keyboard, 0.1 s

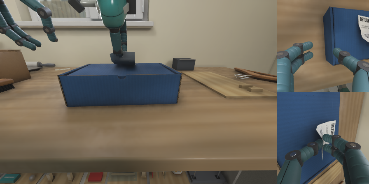R -53 8 340, -2 76 65, -3 -65 76, 0, tips 0 -7 145, 12 7 147, -12 7 147. L -250 -21 311, 26 89 38, 97 -25 -5, 40, tips 0 29 145, 12 -28 146, -12 -28 146. Base. Head 0 22. Camera 895, 0 38 93, 100 0 0

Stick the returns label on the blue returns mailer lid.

R> f5 w4 k9
